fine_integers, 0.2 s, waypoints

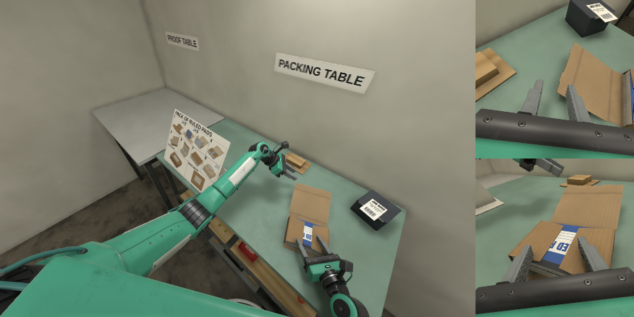R 421 -191 943, 91 32 -27, 34 -94 0, 70. L 692 -131 999, 5 -82 -57, -100 -6 1, 36. Base. Camera 132 17 1592, 71 15 -69, 20 -98 0
42121,-19092,94337,-23186,-4011,-17535,6990,69197,-13081,99851,17041,-15932,8773,3608,0,0,0

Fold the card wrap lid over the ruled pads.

42125,-19078,93585,-23376,-4088,-17229,6998,70527,-12237,95547,16878,-16099,8614,6699,2,7,-1
